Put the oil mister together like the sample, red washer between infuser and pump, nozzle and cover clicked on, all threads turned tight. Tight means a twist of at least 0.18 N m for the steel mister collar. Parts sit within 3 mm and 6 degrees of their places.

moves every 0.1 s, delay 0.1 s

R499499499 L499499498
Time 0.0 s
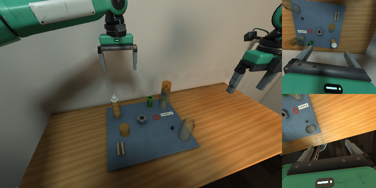C536 R589554333500600500599500517110e648516262 L478548361500600500401500483110e406509304

hold
R501499498
R503500498500501501500 L499499499
R505501498501503502500
R507502499501504502500e504506495
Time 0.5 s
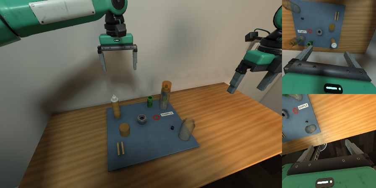C536 R590554333499600500599501516110e648517262 L478548361500600500401500483110e406509304

R509503499500504502500e504506494
R510503498500504503500e505509494
R511505498500505504500e507514494
R512507499500505504500e508518495
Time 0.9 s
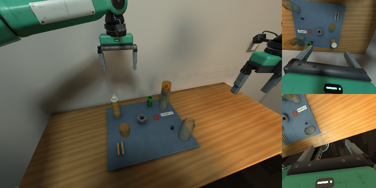C536 R594556333494600501599506509110e651521259 L478548361500600500401500483110e406509304

R513510500500505505500e508520495
R512511500500506505500e508522496
R510512501500506506500e507523498
R508514502499505506500
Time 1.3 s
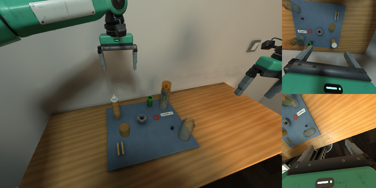C536 R599560333488599502599512502110e654531257 L478548361500600500401500483110e406509304

R506516503499504506500
R502517504499503506500e506531505
R499518506499503506500e504532510
R495519507498502506500e502531514
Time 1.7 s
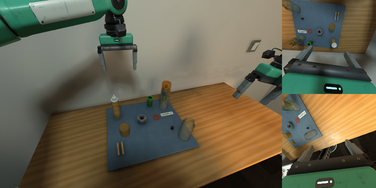C536 R602568336476597501597524495110e657543257 L478548361500600500401500483110e405509304

R491519509498501506500e501532519
R487517511498500505500e498532522
R482516512498499504500e496531526
R478515513498498503500e493526529 Le502500501
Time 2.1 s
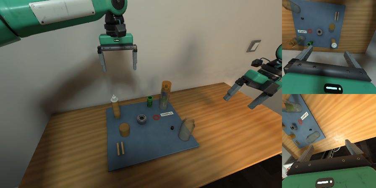C536 R598577341468595499595532493110e658556264 L478548361500600500401500483110e405509304

R475512514499497503500e491522532
R472509515499496502500e489517535
R470507515499495500500e487512536
R469504514500495498500e486507535
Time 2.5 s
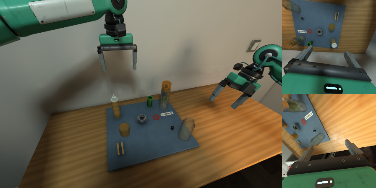C536 R587582347465594494594535496110e654565276 L478548361500600500401500483110e405508304

R468502513500495498500e485503534
R469500513500495497500e483497535
R471498512501495495500e482494534
R472496510502496494500e483491530
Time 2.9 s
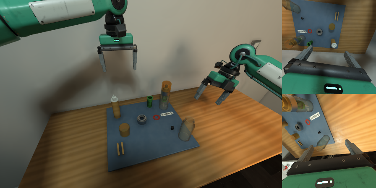C536 R574583354470595491595531504110e648566291 L478548361500600500401500483110e406508304

R473494509502496494500e482487529
R475493508502496494500e483484527
R477493507502496493500e482483524 Le502502502
R480492507503497493500e483483521
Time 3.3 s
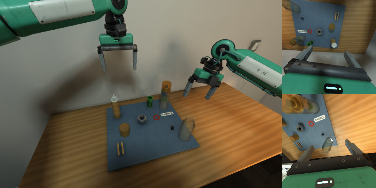C536 R563581358480598492597521510110e641560303 L478548361500600500401500483110e406508304

R482492506503497493500e484481518
R485492505503498493500e486483515
R487491504503499494500e486482513
R489492503503499494500e488485511
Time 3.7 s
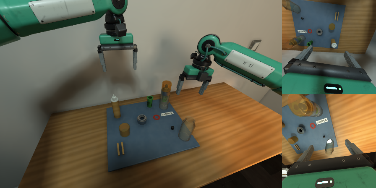C536 R556578361490599496598510515110e634552311 L479548361500600500401500483110e406508304

R491493502503499495500e489486509
R493494502502499496500e491488507
R495495501502499496500e492491506
R497496501e494493504
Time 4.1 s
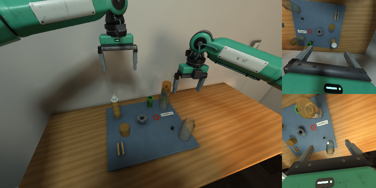C536 R553576363498600499599502516110e630546315 L479548361500600500401500483110e406508304

R497496500501500499500
hold
hold
hold
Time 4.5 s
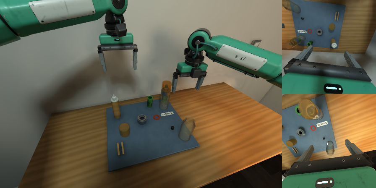C536 R552575363499600500599501517110e628543315 L479548361500600500401500483110e406508304

hold
hold
R499498497
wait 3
R492501505500506499500 L504504495498494495500
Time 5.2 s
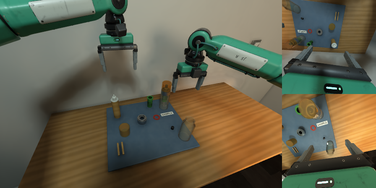C536 R552575363499600500599501517110e629543315 L479548361500600500401500483110e406508304

R484504511501513499500 L509510491496487489500
R475508518501521499500 L514517488494480482500
R470510522500529499460 L518520486492475477500
R470510522500533500460 L521521485491473475500e469525498
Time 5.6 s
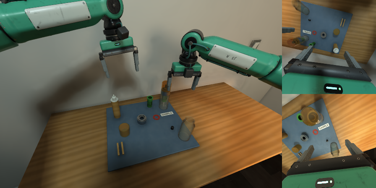C536 R546577368500600500600500498110e623543320 L483552358516599496407513466110e400513305

R473510521501535500460 L523521485491472475470
R475510519502535500480e474496516 L524520485491471474500
R475510518502535500500 L524519486491471474500
R475511518501535500500 L522519487491471474500
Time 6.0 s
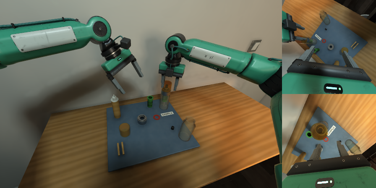C536 R534582378501600500586499449054e611542328 L493561352552585498439535429087e386523302

R476513519501535500500 L521519488491471474500
R476515519501534500500 L521518490491472475500e483507490
R478516517501532500500 L520517491492473476500e495485490
R484514512501526500500 L516513492494478480500e509466491
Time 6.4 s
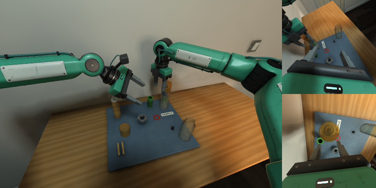C536 R525587385501600500554499416054e600543334 L501569348575564513483538409080e377530298

R489512508501518501500 L513509492495485486500e526446491
R492511506501514501500 L511507492496489489500e549428489
R493512506501513500500 L509506494496489489500e558434490
R494512505501512500500 L509507496496486488500e557457497
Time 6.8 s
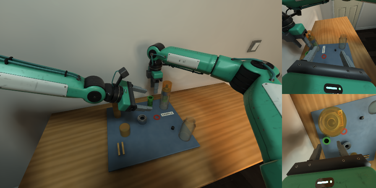C536 R518594391501600500519499402054e594545337 L508575345584544532522528406080e389505293

R494515504501512500500 L512512496494480483500e554482510
R495515502501511500500 L516518494493478478500e534516529
R497509501500506500500 L522525490494488479500e506553545
R498502500 L528528486497503482500e492571547
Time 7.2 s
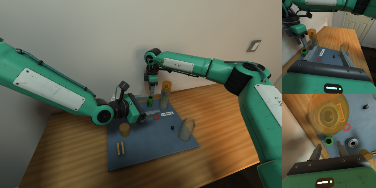C536 R515600394501600500501500400054e590547339 L513581343582527551550510414080e410497297

L532527483500517485500e487577539
L535527480503526488500e481583530
L537529482504525492500e485591524
L539530487504519495500e495592518
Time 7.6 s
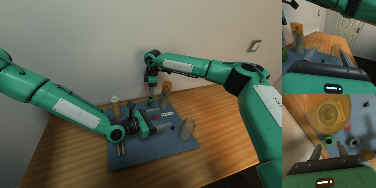C536 R515601393501600500499500400054e590548339 L528593337594508534534498406080e406528313

L534524494503511497500e504573511
L525517499e507550506
L514508500e506527502
L505503499e501513500
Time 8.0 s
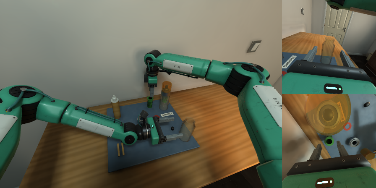C536 R515602393501600500499500400054e590548339 L542604334599501516516500401080e406559319

Le501503500
hold
hold
hold
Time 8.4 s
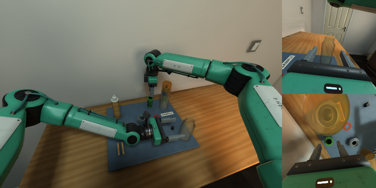C536 R515601393501600500499500400054e591548339 L544605334599502516516500401080e407562319

hold
L499498498
L499498497
hold
hold
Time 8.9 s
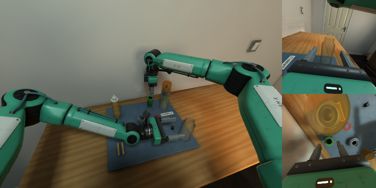C536 R515601393501600500499500400054e590548339 L543605334599502516516500401080e407561319

R498509499 L510500502e504513501
R496519499 L521501505e514522503
R496523500 L528501506
R498520500 L531500505
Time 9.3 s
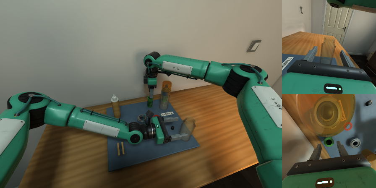C536 R514605394501600500499500400054e590550339 L548605335599502516516500401080e409566320

R499511498 L529499504e524515504
R500503498 L523499502e516520501
L511498500
L502499499
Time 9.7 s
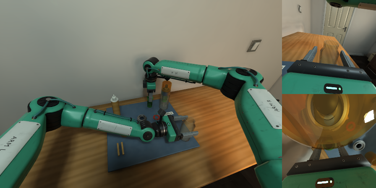C536 R513611394500600500499500400054e589552340 L560605337599502516516500401080e419572321

L499499499
hold
R499498499500500500480 L500498498500500500470
hold
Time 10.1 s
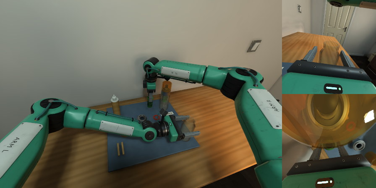C536 R514611394501600500499500400054e589552340 L561606338599502516516500401080e420573321

hold
hold
R500499498
R500499498501500500493
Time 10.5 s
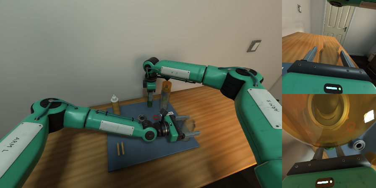C536 R513611394500600500499500400039e589552340 L561605338599502516516500401080e420573321

R499499499501500500504 L499499498
R499499499
hold
L499499498500500500492
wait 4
R499488496499497500500 L495492497e492505498
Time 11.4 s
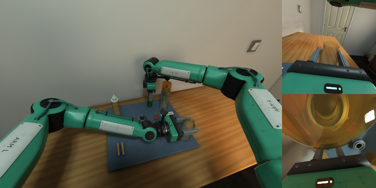C536 R513611394500600501499501400039e590552340 L561605338599502516516500401057e420573321

R498477492499493500500 L489485495e484506496
R496466482500485500500 L477483490
R495462470500478500500 L467486486
R496462461500472500500 L460492483e462496489
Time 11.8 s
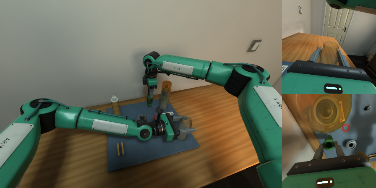C536 R513601388500600500516500401039e591548338 L554601335599502517517500401057e413572320

R497465456499468500500 L458497482e458502485
R499468454499466500500 L461504484e461510483
R501470453499464499500 L467510486
R504472452499463499500 L478513490
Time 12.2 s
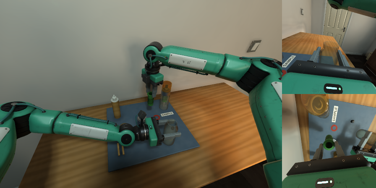C536 R512586370500600501560501420039e598542335 L537601329599502517517500401057e397571315

R506473452498463500500 L488512494
R509476451498463500500e515492491 L496508496
R512477450499464500500e516492490
R514480450499466500500e516495490
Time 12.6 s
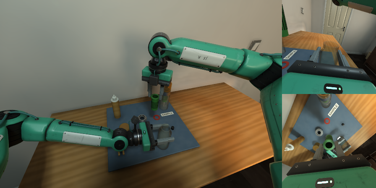C536 R516575350500600501593500464039e604538332 L532605328599502516516500401057e390576311

R516484451499468500500e517499490
R516493456499474500500e518502490
R515503464499480499500
R510512477499487499500
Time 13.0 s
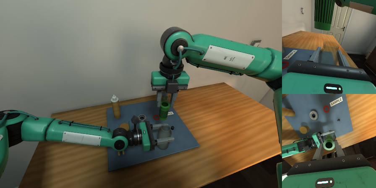C536 R522571332500600501600500503039e612536327 L532605328599502516516500401057e390576311

R505516489499492500500
R501511496
hold
hold
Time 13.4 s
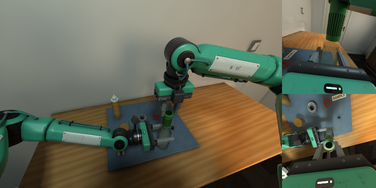C536 R525576326500600500599500517039e615540325 L532605328599502516516500401057e390576311

hold
R499502498
R499504498
R499504498
R500504499
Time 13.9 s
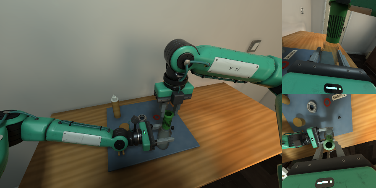C536 R525577326500600500599500517039e615541326 L532605328599502516516500401057e390576311

R500505499
R500505499
R499503499
hold
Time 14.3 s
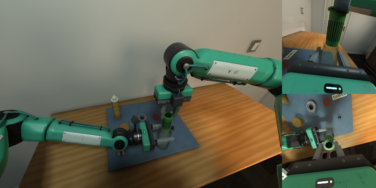C536 R525579326500600500599500516039e616542326 L532605328599502516516500401057e390576311

hold
R500502498
R500501498
R500498498
R500494498
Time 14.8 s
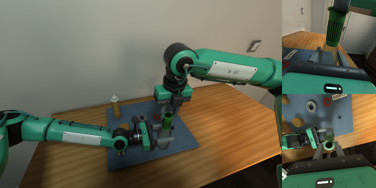C536 R525579326500600500599500516039e616542326 L532605328599502516516500401057e390576311

hold
R499497499
hold
hold
R500501500
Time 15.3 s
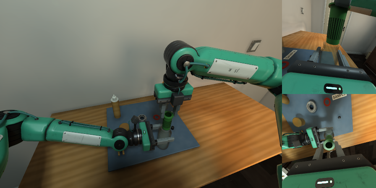C536 R525578326500600500599500516039e615541326 L532605328599502516516500401057e390576311

R500502500
hold
hold
R500501499
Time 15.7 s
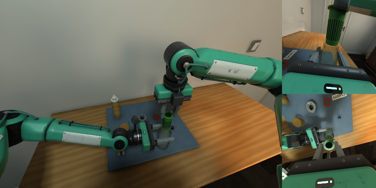C536 R525578326500600500599500516039e616542326 L532605328599502516516500401057e390576311

R500503499
R499503499
hold
hold
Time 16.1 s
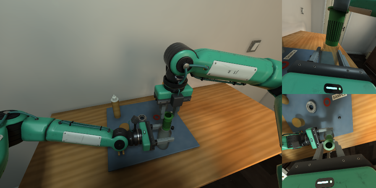C536 R525579326500600500599500516039e616542326 L532605328599502516516500401057e390576311

R500502499
R500501499
R500498499
R500494499
R500494499
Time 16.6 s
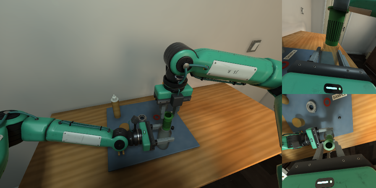C536 R525579326500600500599500516038e616542326 L532605328599502516516500401057e390576311

hold
hold
R499501498e500499500
R499502497e499499500
Re499499500
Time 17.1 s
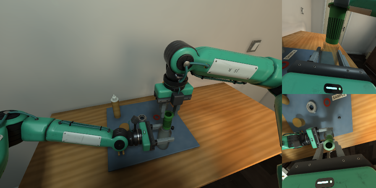C536 R525578326500600500599500516038e616541326 L532605328599502516516500401057e390576311

hold
R499501499
R499504499
R500504499
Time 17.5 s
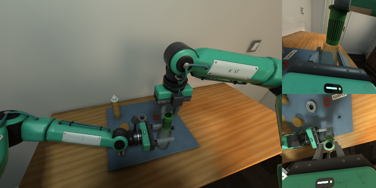C536 R525579326500600500599500516038e616541326 L532605328599502516516500401057e390577311

hold
hold
R500498498
R500494498
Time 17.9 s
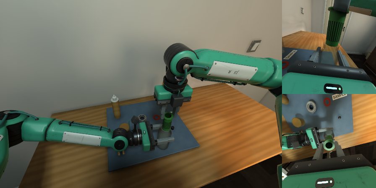C536 R525579326500600500599500516038e616541326 L532605328599502516516500401057e390577311

R499494499
hold
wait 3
R499499499
R498500499
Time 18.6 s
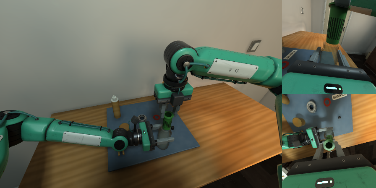C536 R525578326500600500599500516038e615541326 L532605328599502516516500401057e390577311

R498501499
R499502499
R500503499
R500504499
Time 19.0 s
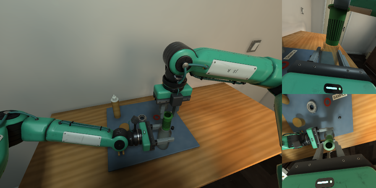C536 R524579326500600500599500516038e615541326 L532605328599502516516500401057e390577311

hold
hold
R499497498
R499493498
hold
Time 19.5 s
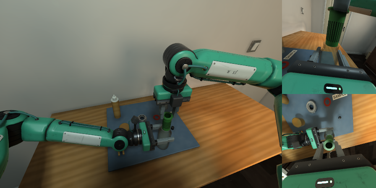C536 R524579326500600500599500516038e615541326 L532605328599502516516500401057e390577311

R500497499
hold
hold
R499500499
R499501499
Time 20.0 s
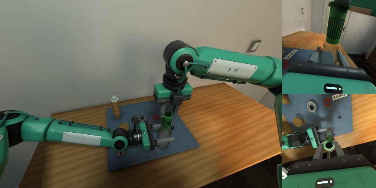C536 R524578326500600500599500516038e615541326 L532605328599502516516500401057e390577311

R499502499
R500502499
R500503499
R499503499
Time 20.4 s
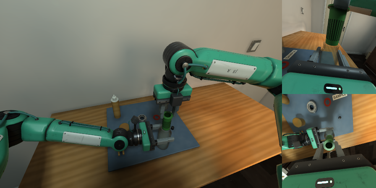C536 R524579326500600500599500516038e615541326 L532605328599502516516500401057e390577311

R499502499
hold
R500501498500500500504
hold
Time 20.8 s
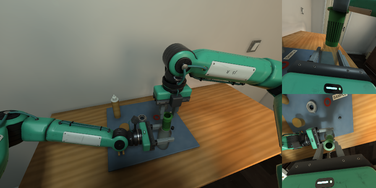C536 R524579326500600500599500517038e615542326 L532605328599502516516500401057e390577311

hold
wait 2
R500496499
R500493499
R499494499
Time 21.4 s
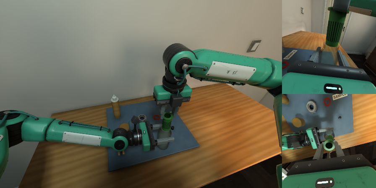C536 R524579326500600500599500516037e615542326 L532605328599502516516500401057e390577311

R499497498
hold
hold
R499501500
